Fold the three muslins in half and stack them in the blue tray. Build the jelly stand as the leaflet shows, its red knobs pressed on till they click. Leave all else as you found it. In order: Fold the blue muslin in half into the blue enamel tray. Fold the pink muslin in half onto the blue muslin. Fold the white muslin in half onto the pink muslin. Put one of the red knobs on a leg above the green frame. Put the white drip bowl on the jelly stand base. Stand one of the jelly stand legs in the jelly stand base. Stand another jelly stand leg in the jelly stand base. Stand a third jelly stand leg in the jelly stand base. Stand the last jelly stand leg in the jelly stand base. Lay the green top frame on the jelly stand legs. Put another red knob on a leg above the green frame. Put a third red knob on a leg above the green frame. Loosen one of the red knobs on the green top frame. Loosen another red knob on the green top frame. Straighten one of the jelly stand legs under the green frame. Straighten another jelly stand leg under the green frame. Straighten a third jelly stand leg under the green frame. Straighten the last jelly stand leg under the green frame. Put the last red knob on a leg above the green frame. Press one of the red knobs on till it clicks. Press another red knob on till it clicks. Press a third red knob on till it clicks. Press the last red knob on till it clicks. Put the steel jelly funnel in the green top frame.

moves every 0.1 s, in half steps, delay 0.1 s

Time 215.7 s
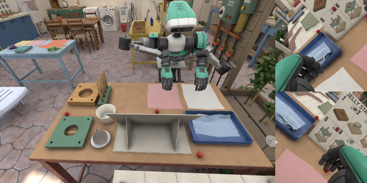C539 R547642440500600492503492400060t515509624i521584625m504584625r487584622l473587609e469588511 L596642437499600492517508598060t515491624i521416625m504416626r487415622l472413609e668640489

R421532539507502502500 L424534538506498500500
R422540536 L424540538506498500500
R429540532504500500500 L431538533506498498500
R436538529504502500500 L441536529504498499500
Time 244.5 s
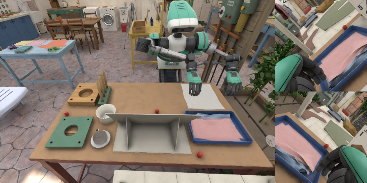C539 R589637414501598479506479402022t515528625i521565626m504565626r487565622l472568609e509582481 L638637412496598479520521596022t515472624i521434625m504435625r488434622l472432609e697627505

B498500500
hold
hold
hold
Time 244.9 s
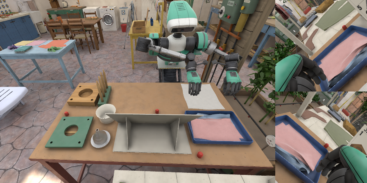C539 R589637415501598479506479402022t515528625i521565626m504565626r487565622l472568609e508582482 L638637413496598479520521596022t515472624i521434625m504435625r488434622l472432609e697627506

hold
hold
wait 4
R502500510502500499500t500498500i500502500m500502500r500502500l500502500 L501500508502500499500t500503500i500497500m500497500r500497500l500497500
R503500520t500493500i500507500m500507500r500508500l500507500 L505500518504500499500t500508500i500492500m500492500r500492500l500491500
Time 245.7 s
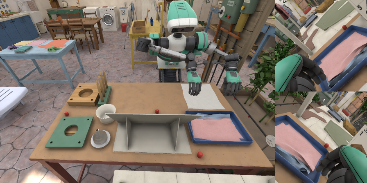C539 R589637415501598479506479402022t515528625i521565626m504565626r487565622l472568609e509582482 L638637413496598479520521596022t515472624i521434625m504435625r488434622l472432609e697627506

R506502532504502500500t500487500i500513500m500513500r500512500l500512500 L509504529506500498500t500513500i500487500m500487500r500487500l500487500
R508504542507502502500t500484500i500516500m500516500r500516500l501513500 L512506538506498500500t500516500i500485500m500484500r500486500l500485500
R512508553509502501500t501488500r500512500l500512500 L517508549508498499500m500489500r500489500
R514510563511502500500 L520510559510498498500
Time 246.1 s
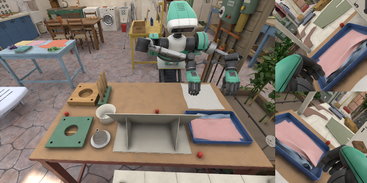C539 R590639420500599484505484401052t515514625i521581626m504581626r487581622l473582609e508581482 L638639417496599484520517596053t515487624i521419626m504419625r488419622l472416610e700626509

R516510569511502502500t500497500 L523512564511498496500t500502500
R502486510496500500500i500501500 L502486512496500501500 B500500500
B500500499
R495482491 L501488508496500500500
